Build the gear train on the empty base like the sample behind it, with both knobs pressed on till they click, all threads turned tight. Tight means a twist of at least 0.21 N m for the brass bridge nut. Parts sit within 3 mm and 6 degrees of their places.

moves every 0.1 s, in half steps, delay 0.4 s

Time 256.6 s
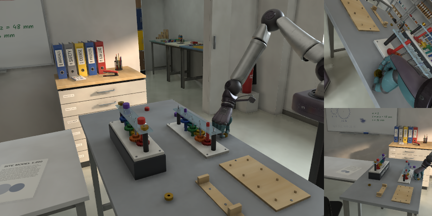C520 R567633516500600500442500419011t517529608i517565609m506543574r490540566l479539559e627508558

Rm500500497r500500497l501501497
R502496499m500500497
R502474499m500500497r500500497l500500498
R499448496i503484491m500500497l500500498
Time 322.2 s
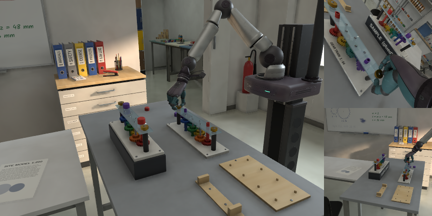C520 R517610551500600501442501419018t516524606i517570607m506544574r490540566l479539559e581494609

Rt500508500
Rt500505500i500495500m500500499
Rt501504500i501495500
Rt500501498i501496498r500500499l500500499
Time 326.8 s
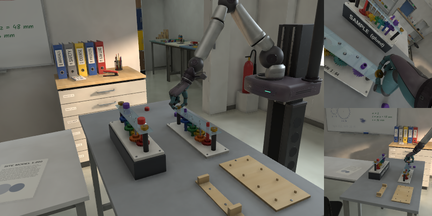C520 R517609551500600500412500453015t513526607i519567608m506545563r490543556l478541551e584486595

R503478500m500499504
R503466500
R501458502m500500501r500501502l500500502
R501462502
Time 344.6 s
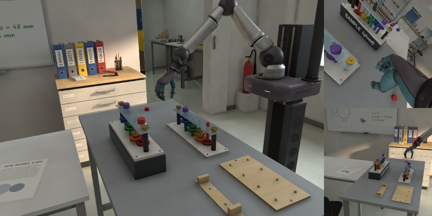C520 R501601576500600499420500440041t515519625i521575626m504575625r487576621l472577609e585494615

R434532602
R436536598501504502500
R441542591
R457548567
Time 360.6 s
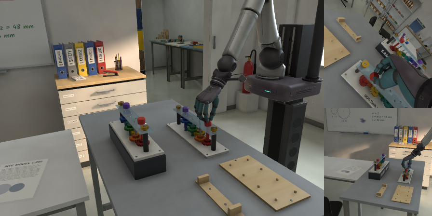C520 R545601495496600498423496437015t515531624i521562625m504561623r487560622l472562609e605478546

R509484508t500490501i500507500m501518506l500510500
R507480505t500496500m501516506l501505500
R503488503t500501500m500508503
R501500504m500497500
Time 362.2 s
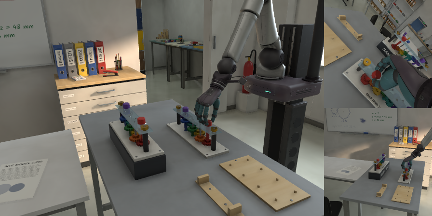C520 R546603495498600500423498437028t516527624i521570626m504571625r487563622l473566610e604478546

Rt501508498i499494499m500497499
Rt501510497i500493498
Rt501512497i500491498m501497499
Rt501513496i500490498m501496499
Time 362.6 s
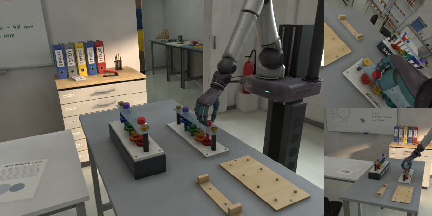C520 R546603495498600500423499437024t515531623i521569625m504571625r487565622l472567610e604478546

Rt501513496m500495499r500499500
Rt501513496i499489498m500495499l500499500
hold
Rt501514496i499489497
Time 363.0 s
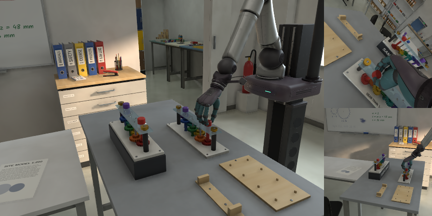C520 R546603496498600500423499437023t515532623i521568625m504571625r487565622l472567610e604478546

R500492503
R500488503
R500484503
R500484503
R500484503t502516495
R500498503m500495498
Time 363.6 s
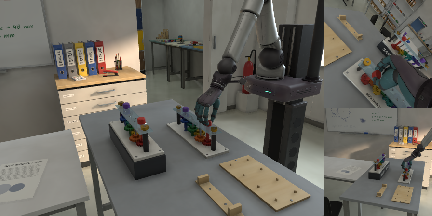C520 R546603495498600500423499437023t515531623i521568625m504570625r487564622l472566610e604478546

Rt502518494i499488497m500494498
hold
Rt502519494i499487497r500498500l500499500
hold
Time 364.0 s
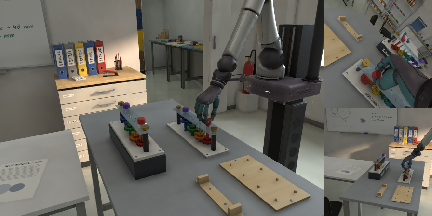C520 R546601495498600500423499437023t515532624i521568625m504570625r487564622l472566610e605477547

hold
R501500504t502517494
R501506504t501514496i500488497
R501512504t501511497i500491498m501496499
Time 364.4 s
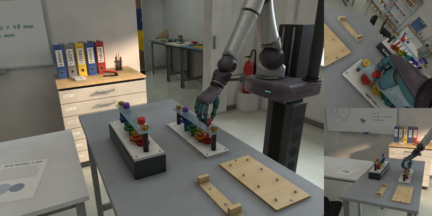C520 R545601495498600500423498437022t515532624i521568626m503570625r487563622l472565610e605477547

R500512503t500504499i500497499m500499500
Rt500499500i499501500m500501500r500501500l500501500
Rt500497500i499503500m500503500r500504500l500504500
R503500503t500496500i499504500m500504500r500505500l500505500
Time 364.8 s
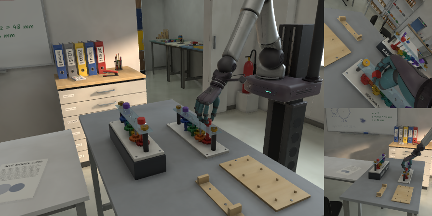C520 R546602496498600500423499437022t515531624i522568626m504570625r487562622l472565610e604478547

Rm500504500
Rt500497500i500502500m500499500r500503500l500503500
Rt500496500i501500500m500497500r500505500l500505500
R501494502i500499500
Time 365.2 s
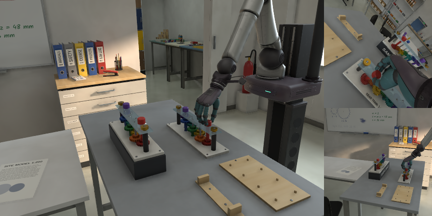C520 R545603496498600500423499437028t515528624i521571626m504573625r487565622l472568610e604478546

R500476503
R501454504t500493501i500504500m500505500r500506500l500506500
R508432509498500501500i500505500r500506500
R515422518t500494500
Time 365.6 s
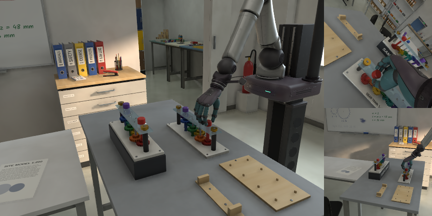C520 R546603496498600500423499437033t515524624i521572626m504572625r487571622l472573610e604478546

R532422536
R548426554
R562436568
R565444571
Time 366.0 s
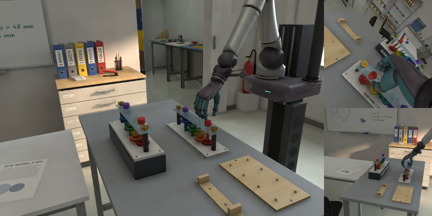C520 R547593497498600499423498437043t515518625i521576626m504576625r487577622l472579610e610474552

R557456562
R543468548
R525482526
hold
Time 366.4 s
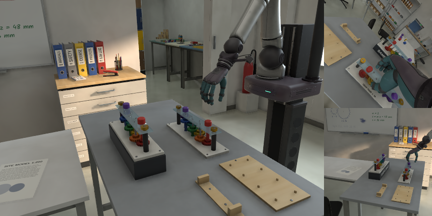C520 R556581507497600499423497437045t515517624i521577626m504577625r487577622l472579610e624467567

R503498503
hold
hold
hold
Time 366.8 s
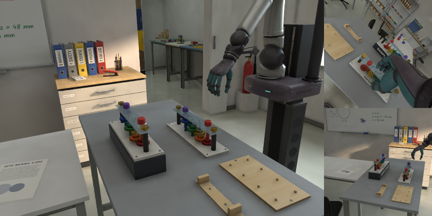C520 R562577513498600499423498437045t515517624i521577626m504577625r487577622l472579610e632466574

hold
hold
hold
hold
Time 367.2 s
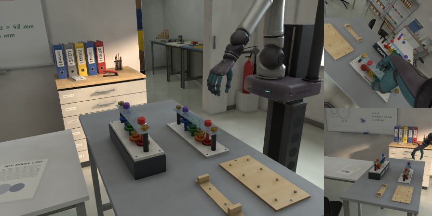C520 R562577513498600499423498437045t515517624i521577626m504577625r487577622l472579610e632466574

hold
hold
hold
hold
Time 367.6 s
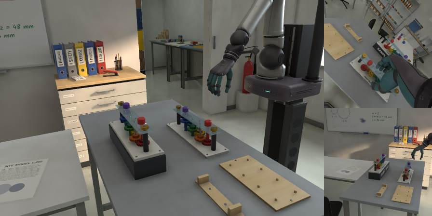C520 R562577513498600499423498437045t515517624i521577626m504577625r487577622l472579610e632466574

done
